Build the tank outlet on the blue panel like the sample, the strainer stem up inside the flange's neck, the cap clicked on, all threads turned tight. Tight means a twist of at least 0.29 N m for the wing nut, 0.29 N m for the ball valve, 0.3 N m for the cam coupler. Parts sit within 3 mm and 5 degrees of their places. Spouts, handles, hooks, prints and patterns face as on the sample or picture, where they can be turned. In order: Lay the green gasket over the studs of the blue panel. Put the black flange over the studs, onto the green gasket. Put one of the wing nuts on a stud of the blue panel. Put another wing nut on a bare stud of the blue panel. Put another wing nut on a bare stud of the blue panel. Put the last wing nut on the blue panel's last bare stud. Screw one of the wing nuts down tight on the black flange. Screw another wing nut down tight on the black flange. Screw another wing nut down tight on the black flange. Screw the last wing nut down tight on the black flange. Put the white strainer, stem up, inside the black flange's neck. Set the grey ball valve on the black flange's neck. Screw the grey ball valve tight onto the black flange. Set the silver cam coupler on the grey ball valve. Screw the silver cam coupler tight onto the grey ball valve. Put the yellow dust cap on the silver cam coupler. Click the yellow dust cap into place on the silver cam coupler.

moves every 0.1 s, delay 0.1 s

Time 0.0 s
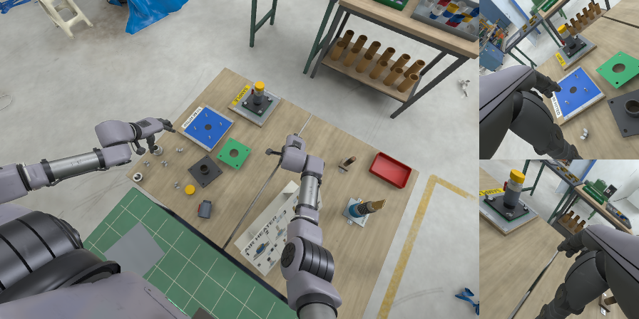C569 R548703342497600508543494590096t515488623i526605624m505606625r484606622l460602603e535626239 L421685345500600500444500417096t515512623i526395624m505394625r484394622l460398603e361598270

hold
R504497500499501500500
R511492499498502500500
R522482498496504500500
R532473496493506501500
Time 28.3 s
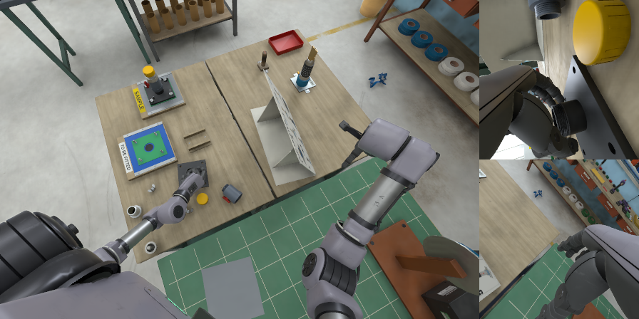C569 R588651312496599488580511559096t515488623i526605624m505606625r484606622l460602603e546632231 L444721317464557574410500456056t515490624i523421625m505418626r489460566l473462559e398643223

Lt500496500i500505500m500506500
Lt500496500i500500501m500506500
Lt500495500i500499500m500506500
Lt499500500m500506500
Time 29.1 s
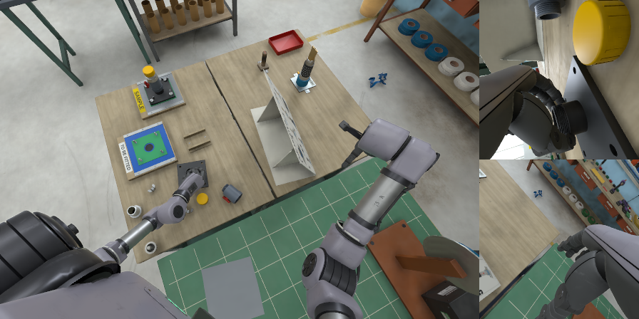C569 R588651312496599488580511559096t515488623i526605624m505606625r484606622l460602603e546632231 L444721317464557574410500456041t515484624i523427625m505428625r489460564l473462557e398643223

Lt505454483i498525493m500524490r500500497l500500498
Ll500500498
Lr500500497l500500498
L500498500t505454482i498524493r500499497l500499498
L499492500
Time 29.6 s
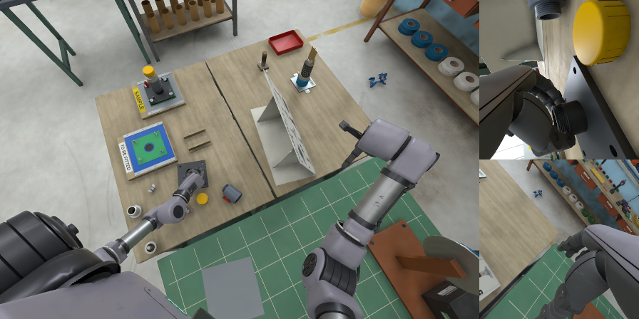C569 R588651312496599488580511559096t515488623i526605624m505606625r484606622l460602603e546632231 L444721317464557574410500456040t515483624i523428625m505428625r489460560l473462554e398643223

L497484500m500523491r500499498l500499498
L488473503502500500500
L477466508503501501500t506454482r500499498l500499498
L466469515502500501500
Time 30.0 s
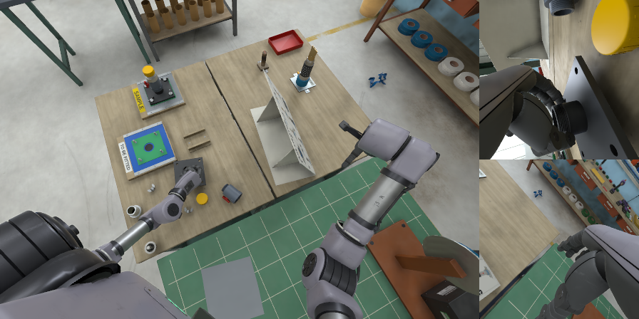C569 R588651312496599487580511559096t515488623i526605624m505606625r484606622l460602603e546632231 L441713317464557574410501456040t515483624i523428625m505428625r488459557l473461552e395640221

L459478521500498500500
L457486526499497499500
L456491529499496500500
L457494530500494500500
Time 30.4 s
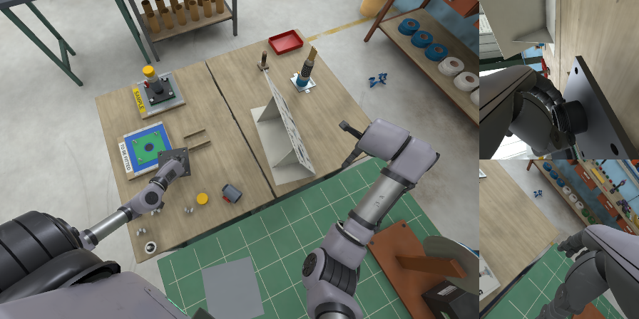C569 R588651312496599488580511559096t515488623i526605624m505606625r484606622l460602603e546632231 L424704326463557573411501454040t515483624i523428625m505428625r488458556l472460551e380632228

L458496531500493500500
L458497532500492501500
L459497532501492501500
L460501530501491501500
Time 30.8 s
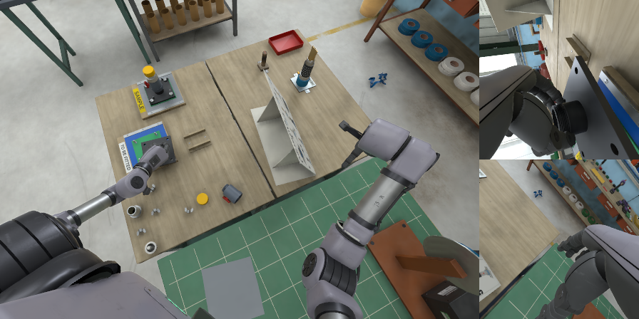C569 R588651312496599488580511559096t515488623i526605624m505606625r484606622l460602603e546632231 L406703339456557569416500446040t515483624i523428625m505428625r488458556l472460551e371626240

L462505528501491501500
L472508521500492500500
L482509513499494500500
L492506505
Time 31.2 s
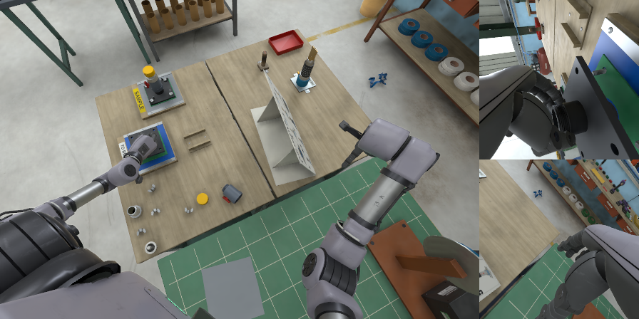C569 R588651312496599488580511559096t515488623i526605624m505606625r484606622l460602603e546632231 L392705349448557564423500437040t515483624i523428625m505428625r488458556l472460551e371624249

hold
L500500500500500500500
hold
hold
L500503500498500498500
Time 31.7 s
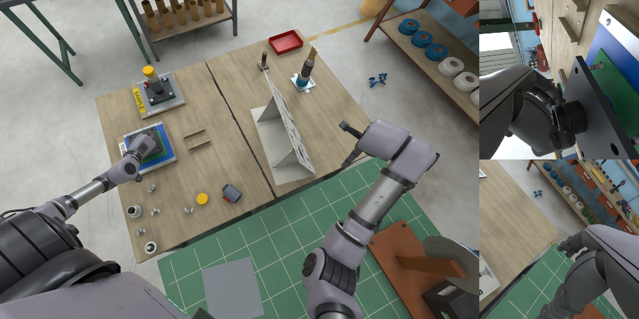C569 R588651312496599488580511559096t515488623i526605624m505606625r484606622l460602603e546632231 L391706350447557562424500435040t515483624i523428625m505428625r488458556l472460551e372625250

L499507500497500497500
L499510501
L500511501499500499500
L501512500
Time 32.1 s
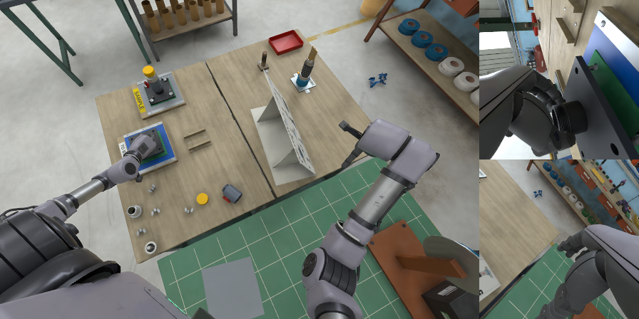C569 R588651312496599488580511559096t515488623i526605624m505606625r484606622l460602603e546632231 L391709350448560561424500435040t515483624i523428625m505428625r488458556l472460551e372626251

L500513500
L500512500
L500510500
hold
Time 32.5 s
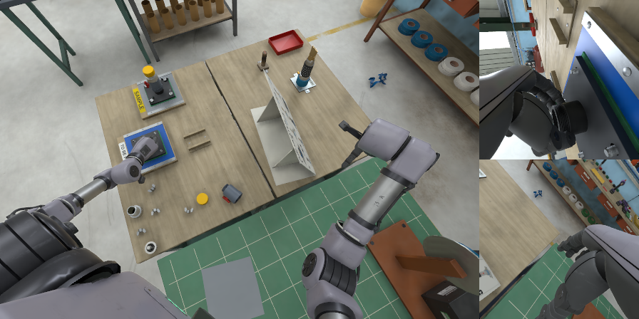C569 R588651312496599488580511559096t515488623i526605624m505606625r484606622l460602603e546632231 L391715350449561561424500435040t515483624i523428625m505428625r488458556l472460551e375628252

hold
hold
L499503499t504464490i498519495m500518494r500499500
Lt501487498i499507499m500506498
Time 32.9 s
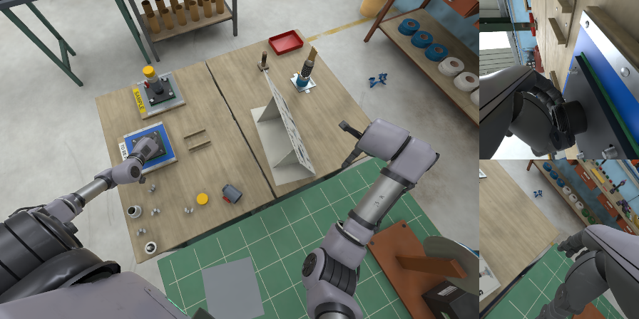C569 R588651312496599488580511559096t515488623i526605624m505606625r484606622l460602603e546632231 L391715350449561561424501435040t515483624i523428625m505428625r488458556l472460551e376629252

L500502498t501500500i500499500m500500501r500501500
Lt501500500m500499500r500501500
Lt501500500i500499500
Li500499500m500499499
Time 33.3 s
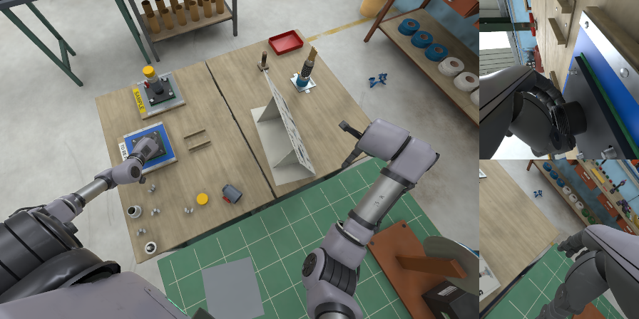C569 R588651312496599488580511559096t515488623i526605624m505606625r484606622l460602603e546632231 L391715350449561561424501435045t514486624i523426626m505426626r488458556l472460551e376629252

Lt501502500i500497500m500498500
Lt501504500i501493500m500494500r500501503l500501502
Lt500506500i501491500m500490500r500501505l500501504
Lt500506500i501491500m500490500r500500507l501502505
Lt500503500i500496500m500495500r500501506l500501505
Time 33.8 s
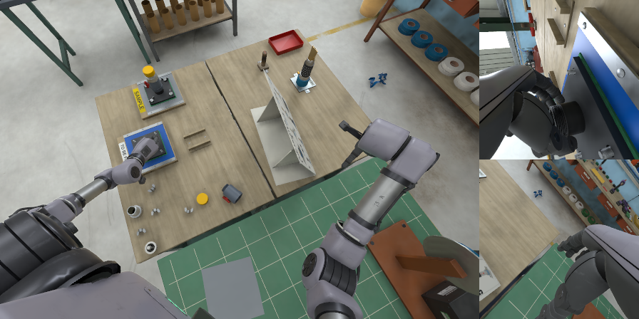C569 R588651312496599488580511559096t515488623i526605624m505606625r484606622l460602603e546632231 L391716350449561561424500435055t515489624i524419626m505420626r488459559l473461553e376629252

Lr500501505l500501504
Ll500500503
hold
L500499500t500499500
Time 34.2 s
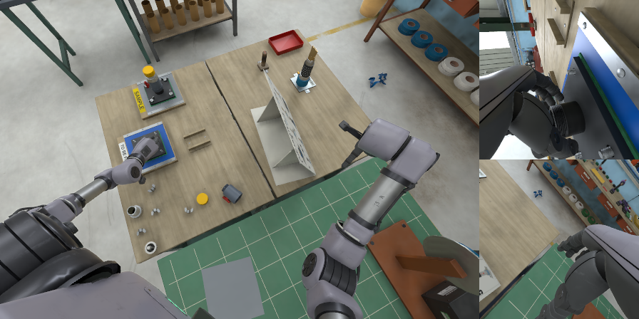C569 R588651312496599488580511559096t515488623i526605624m505606625r484606622l460602603e546632231 L391716350449561561424500435062t515492624i524415626m505415626r489460566l473463559e376629252

L500496499
L501492498
L503486496
L505482495
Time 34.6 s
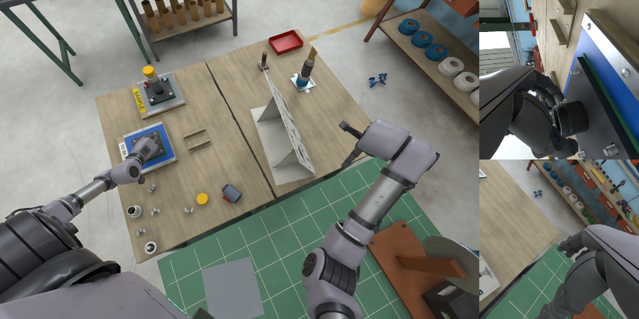C569 R588651312496599488580511559096t515488623i526605624m505606625r484606622l460602603e546632231 L391713349449561561424500435062t515492624i524415626m505415626r489460566l473462559e375628252

L504484495
L503487497
L502493499
hold
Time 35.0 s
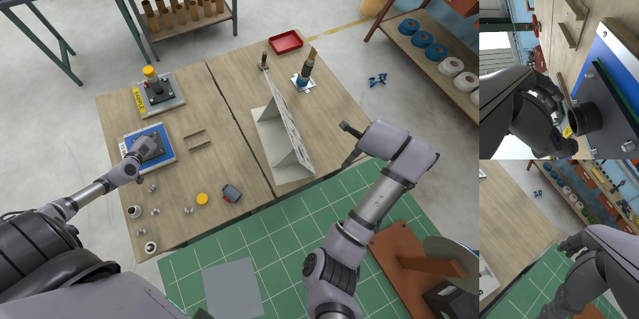C569 R588651312496599488580511559096t515488623i526605624m505606625r484606622l460602603e546632231 L393707348449561561424500435062t515492624i524415626m505415626r489460566l473462559e372625249

hold
L500500500
hold
Lt500502500i500497500m500505498
Lt500508501i501490501m500519489
Lt500516500i502484500m500538468
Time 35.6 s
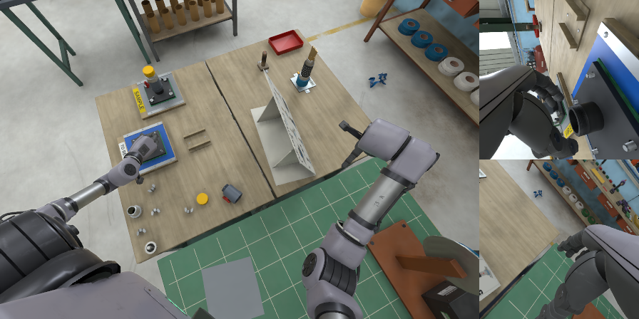C569 R588651312496599488580511559096t515488623i526605624m505606625r484606622l460602603e546632231 L393707347449561561424500435062t515492624i524415626m505416625r489460566l473462559e371625248

Lt500517499i501484499m500534460
Lt500512498m500520463
hold
Lm500501491
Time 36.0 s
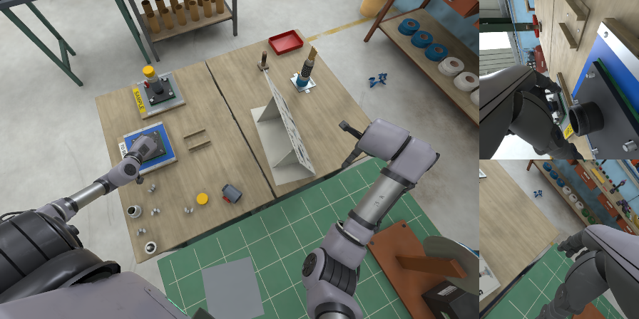C569 R588651312496599488580511559096t515488623i526605624m505606625r484606622l460602603e546632231 L393707347449561561424500435069t515510624i526396625m505455584r489460566l473462559e371625248

Lm500500496
L501500499t500499500i500501500m500500498
L503501492500501500500t500496501i499505500
L505503482500502499500t500492501i499507500
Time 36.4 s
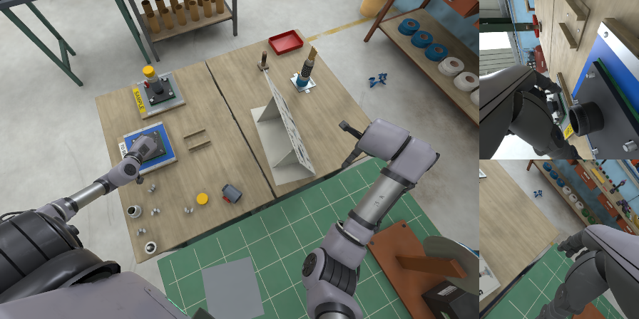C569 R588651312496599488580511559096t515488623i526605624m505606625r484606622l460602603e546632231 L393707347449561561424500435069t515511623i526398626m505456574r489460566l473462559e371625248

L509506468499502498500t500490501i499507499
L512508456499503497500t500489500
L515509449499504497500t500489500i499505499
L515508447499504497500t500494500i500504500
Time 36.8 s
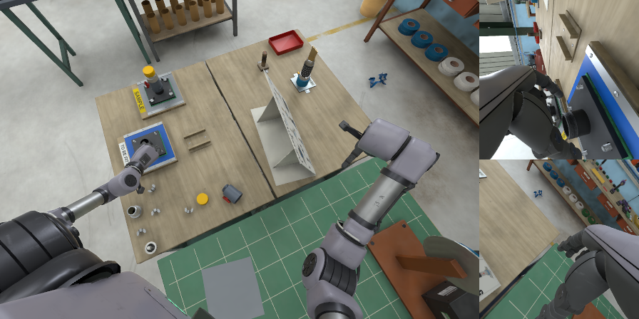C569 R588651312496599488580511559096t515488623i526605624m505606625r484606622l460602603e546632231 L397709336452562562422502438053t515500624i525409626m505457574r489460566l473462559e370624241

L515508447498504497500t500495500i499505500
L515508447498504497500t500496500i499505500
L515508447498504498500i500503500
L514508447498503498500t500492500i499507500m500500498r500499498l500500498
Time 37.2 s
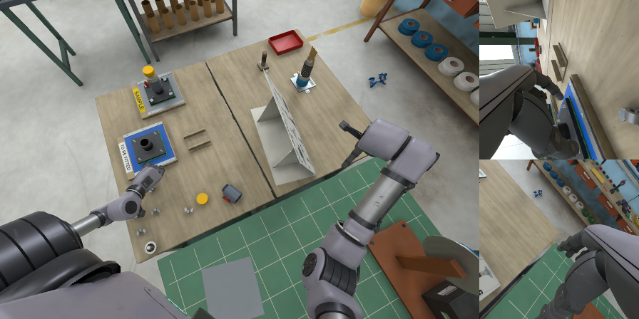C569 R588651312496599488580511559096t515488623i526605624m505606625r484606622l460602603e546632231 L403712314458565563419504442042t515493624i524414626m505457574r489460566l473462559e369621228

L514508447498503497500t500499500i500501500m500500501r500500501l500500501
L512508448498503497500t500498500i500504500m500500499r500500501l500500501
L507509448498504498500t500503500i500498500m500500501l500500501
L502511451498503500500i500498500
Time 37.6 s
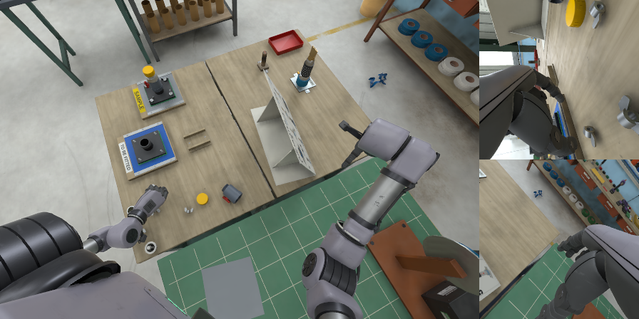C569 R588651312496599488580511559096t515488623i526605624m505606625r484606622l460602603e546632231 L409715292463568563416505445037t515489624i524418626m505457574r489460566l473462560e371619215

L496511463498502500500
L494508476498502500500
L494504489499501500500
hold
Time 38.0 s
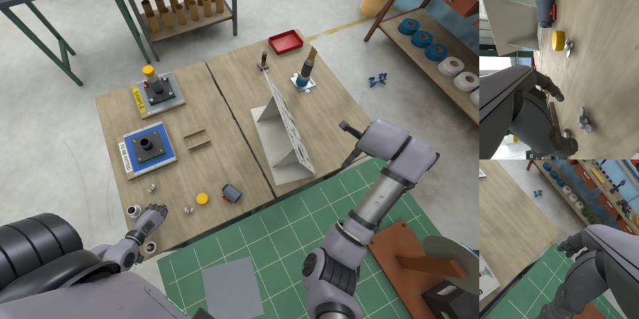C569 R588651312496599487580511559096t515488623i526605624m505606625r484606622l460602603e546632231 L409719276465569563414504448039t515491624i524416626m505457574r489460566l473462560e373617207

hold
hold
hold
hold
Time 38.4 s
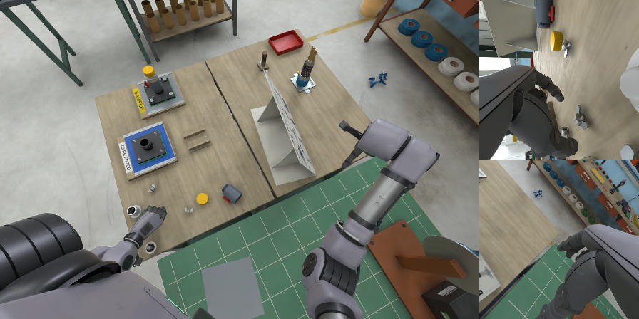C569 R588651312496599488580511559096t515488623i526605624m505606625r484606622l460602603e546632231 L408720275465569563414504448039t515491624i524416626m505457574r489460566l473462560e373617207

L497504500t500497500i500503500
L493509500t500495500i500505500
L492513501500501501500
L493514502i500505500
L495512502t500498500i500505500
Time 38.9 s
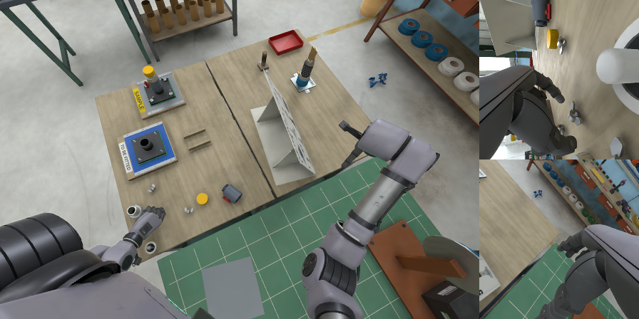C569 R588651312496599488580511559096t515488623i526605624m505606625r484606622l460602603e546632231 L406723276465569563414504449033t515487624i523420626m505457574r489460566l473462559e373618208

L498509502t500498500i500505500
L500505501t500497500i500505500
L502502501t500496500i500501500
L502501501t500496500
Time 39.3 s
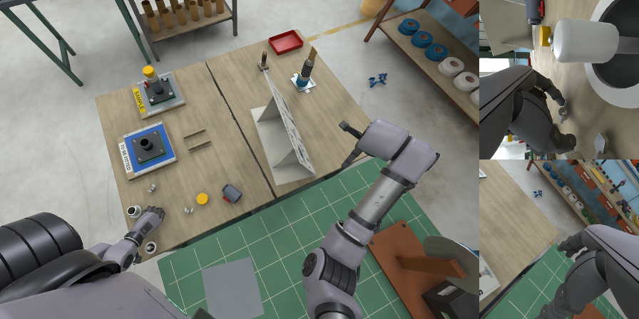C569 R588651312496599488580511559096t515488623i526605624m505606625r484606622l460602603e546632231 L405726276465569563414504449028t515484624i523426626m505457574r489460566l473462559e374620210

L502501502t500496500
L503501502t500496500
L503501502t500496500
L503500502t500496500
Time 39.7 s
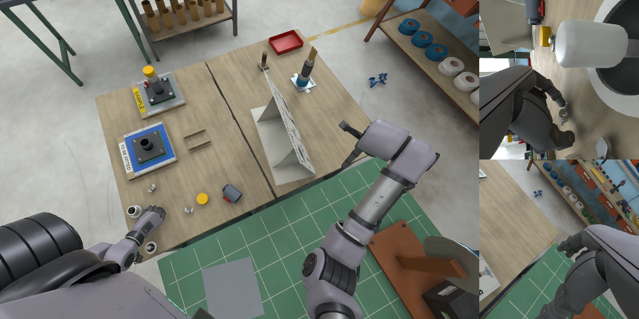C569 R588651312496599488580511559096t515488623i526605624m505606625r484606622l460602603e546632231 L406726277465569563414503449023t515480624i523428625m505457574r489460566l473462559e375621210

Lt500496500
L502500501t500495500
Lt500495500
Lt500495500
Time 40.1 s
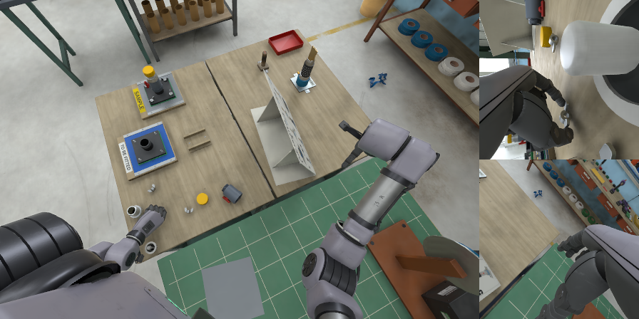C569 R588651312496599488580511559096t515488623i526605624m505606625r484606622l460602603e546632231 L407726278465569563414503449019t515475625i523427626m505457574r489460566l473462559e375621210

Lt500499500i500502500
Lt500495499i499507499m500500498r500500498l500500499
L500501500t501496499i500506499m500500497r500500497l500500497
Lt501494498i500506499m500500497
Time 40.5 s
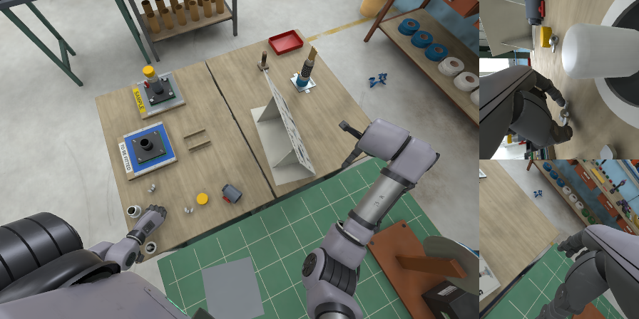C569 R588651312496599488580511559096t515488623i526605624m505606625r484606622l460602603e546632231 L407726278465569563414503449016t515473625i523427626m505457574r489460566l473462559e375621210

Lm500500497r500500497
Lt501493499i499507499m500500497r500500497l500500498
Lt501493499i499508499m500500497l500500498
Lt501492498i499509498m500500497r500500497l500500498
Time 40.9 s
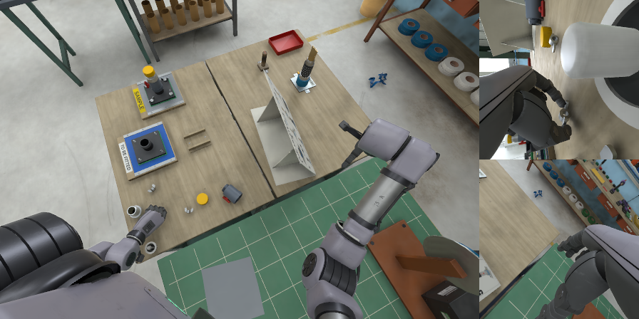C569 R588651312496599488580511559096t515488623i526605624m505606625r484606622l460602603e546632231 L407726278465569563414503449014t514471624i523429625m505456570r489460562l473462556e375621210

Lt502491498i499509498m500500497l500500498
Li499509498m500500497r500499497l500499498
Lt502491498m500500497l500499498
Lt502490498i499510498r500499498l500499498
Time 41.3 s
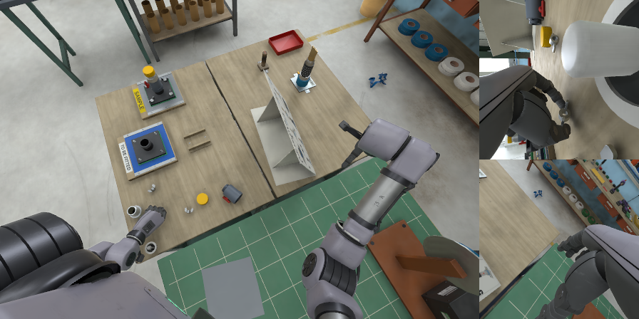C569 R588651312496599488580511559096t515488623i526605624m505606625r484606622l460602603e546632231 L407726278465569563414503449010t514469624i522431625m505456566r489460559l473462554e375621210

Lm500499498r500499498
Ll500499499
Lt503490497i499511497m500499499r500499499
Lt501493498i499508498r500499500l500499499
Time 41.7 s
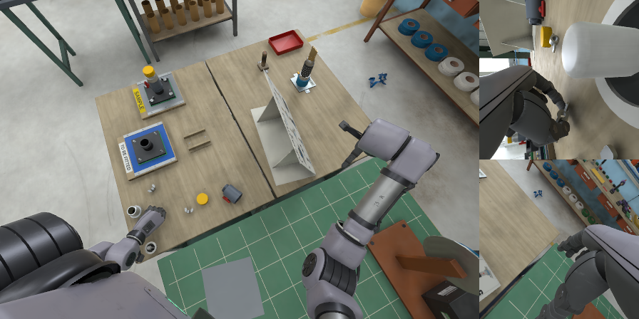C569 R588651312496599488580511559096t515488623i526605624m505606625r484606622l460602603e546632231 L407726278465569563414503449004t514465623i522436625m505456563r488458556l473461552e375621210

Lr500499500
hold
Lt502493498
Lt502492498i499508498
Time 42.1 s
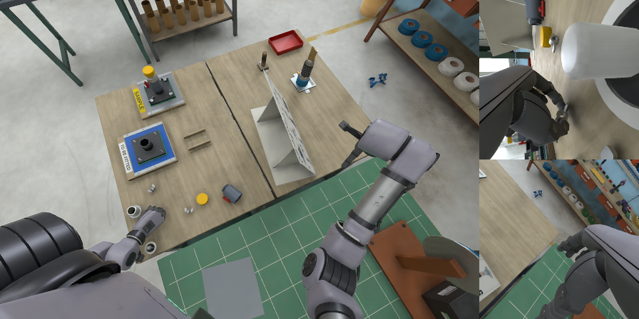C569 R588651312496599488580511559096t515488623i526605624m505606625r484606622l460602603e546632231 L407726278465569563414503449004t514464623i522436625m505455563r488457556l472460551e375621210

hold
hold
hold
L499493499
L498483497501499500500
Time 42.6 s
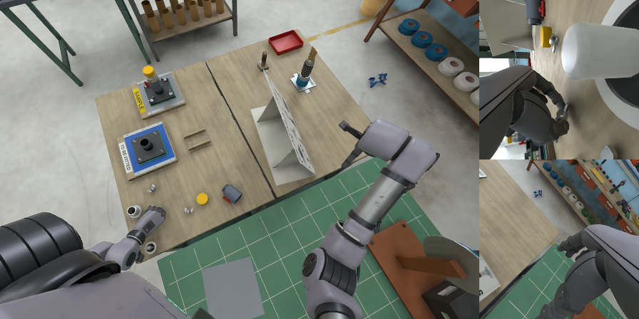C569 R588651312496599488580511559096t515488623i526605624m505606625r484606622l460602603e546632231 L407726278465569563414503449003t514464623i522436625m505455563r488457556l472460551e375621210

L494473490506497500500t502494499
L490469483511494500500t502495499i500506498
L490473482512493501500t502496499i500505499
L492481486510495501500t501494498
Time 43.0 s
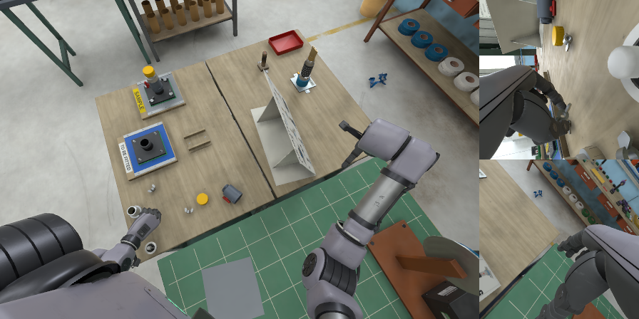C569 R588651312496599488580511559096t515488623i526605624m505606625r484606622l460602603e546632231 L405717274463565566416507446003t514464624i522437625m505455563r488457556l472460551e373615205

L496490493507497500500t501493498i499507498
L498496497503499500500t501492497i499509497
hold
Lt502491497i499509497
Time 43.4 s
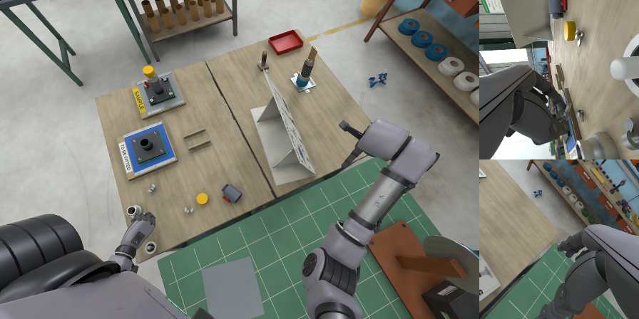C569 R588651312496599488580511559096t515488623i526605624m505606625r484606622l460602603e546632231 L402711270459558570419512443003t514464623i522437625m505455563r488457556l472460551e374613201

B500500501
B501500506
B502502516
B504504528
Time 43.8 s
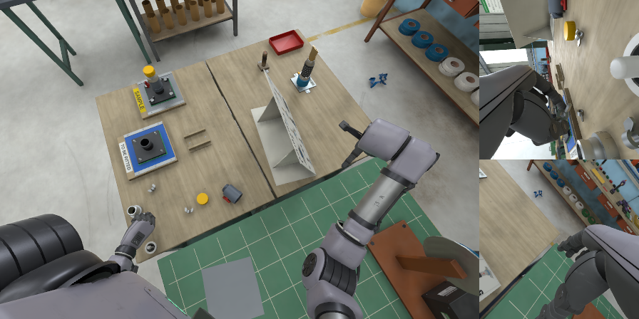C569 R588651312496599488580511560096t515488623i526605624m505606625r484606622l460602603e546632231 L402711270458558570419512442003t514464623i522437625m505455563r488457556l472460551e374613200

L499500501t502493498i499507498 B506505539
Lt502497499i500504499 B507506549
Lt502498500i500503500m500500502r500501501l500500501 B508508559
Lr500501502l500501502 B509509568
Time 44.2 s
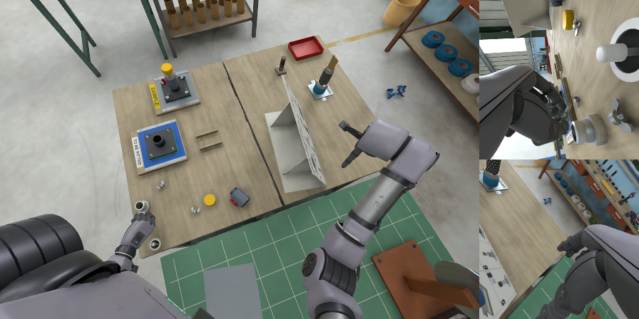C569 R591651316496599487578511561096t515488623i526605624m505606625r484606622l460602603e550631235 L406711270457558569420512441003t514464623i522437625m505455563r488457556l472460551e379613200

Lm500501503r500501503 B509510573
Lt501495499i500504499l500501502 B510510578
B510511580
B511511583
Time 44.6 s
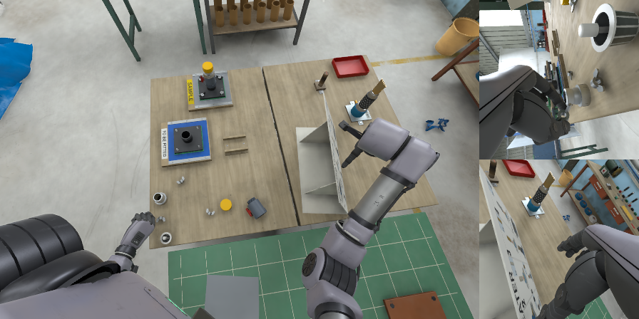C569 R587648318496599487578511561096t515488623i526605624m505606625r484606622l460602603e546628237 L402708273457558569420512441004t515465624i522437626m505456566r488458559l473461553e375610202

B510511581
B510511580
B510510575
B509509570
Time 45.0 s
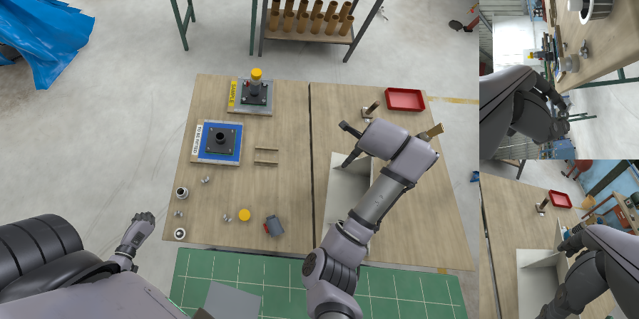C568 R590652319496599487578511561096t515488623i526605624m505606625r484606622l460602603e549632237 L405712273457558569420512441003t515464624i522436626m505456566r488458559l473461554e378614203

B508508564
B507507555
Lt500496499m500500501 B506506544
B505504534
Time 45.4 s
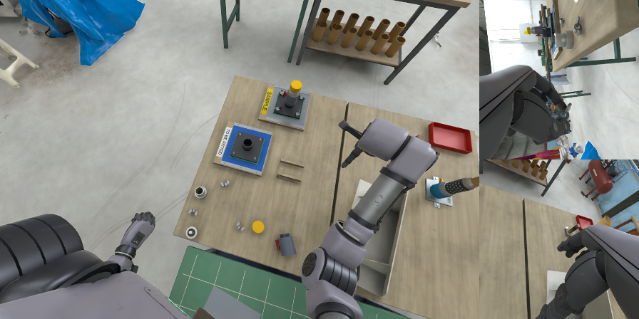C569 R592652315496599487579511561096t515488623i526605624m505606625r484606622l460602603e551632234 L407712270457558570420512441003t515464624i522436626m505456566r488458559l473461554e380614200

B503503522
B501501511
hold
hold
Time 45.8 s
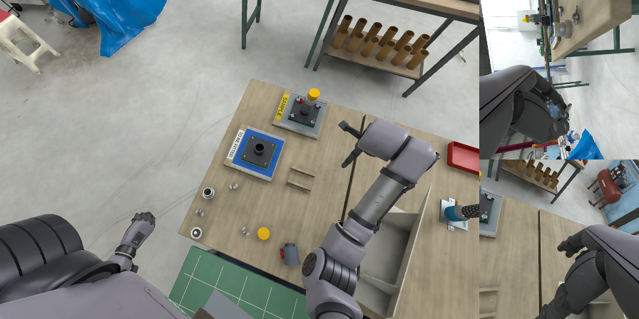C569 R590653313496599487580511559096t515488623i526605624m505606625r484606622l460602603e547634232 L404714273459558571418512443003t514464624i522436626m505456567r488458559l473461554e375615203

hold
hold
hold
L506500506499498498500
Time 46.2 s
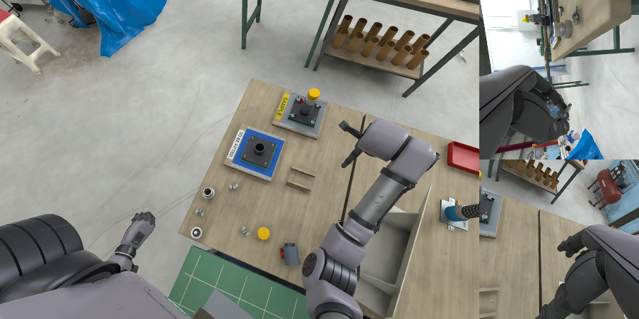C569 R590653312496599488580511559096t515488623i526605624m505606625r484606622l460602603e547634232 L404714273459558571418512443003t514464624i522436626m505456567r488458559l473461554e375615203

L514500513497495495500
L526499524494492492500
L534499531492490489500
L538498534492490487500i500505498
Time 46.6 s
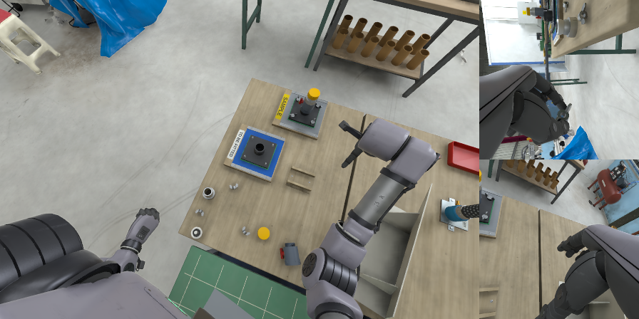C569 R590653312496599488580511559096t515488623i526605624m505606625r484606622l460602603e547634232 L410714278459563565423514438003t514464624i522436626m505456567r488458559l473461554e377618203

L539499536492489485500t501494499i500506498m500500499
L539499535493490485500t501493498i499507498m500499498r500500499l500499499
L538499535493490484500t501491498i499508498m500500497r500499498
L537500533493491484500t502491497i499509497m500499497l500499498
